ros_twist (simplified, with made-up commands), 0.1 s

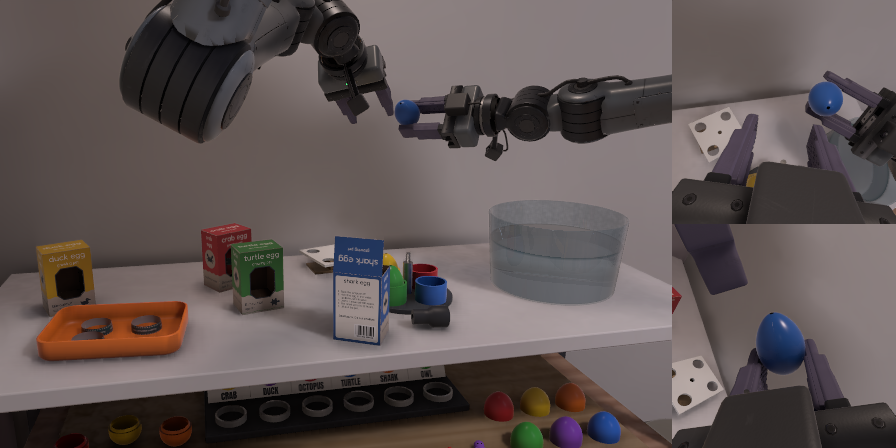R 515 41 278, 67 74 -8, 50 -37 78, 39. L 468 127 300, 65 -47 -60, -43 -87 23, 52. Base. Camera -522 402 371, 95 -21 -25, -21 -98 0

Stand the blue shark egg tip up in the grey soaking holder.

right_twist: {linear: {x: 0.000, y: 0.000, z: 0.000}, angular: {x: 0.00, y: 0.00, z: 0.00}}
right_gripper: {position: 0.029}
left_twist: {linear: {x: 0.007, y: -0.116, z: 0.063}, angular: {x: 0.26, y: -0.37, z: -0.70}}
left_gripper: {position: 0.052}
cmd_vel: {linear: {x: 0.000, y: 0.000}, angular: {z: 0.00}}
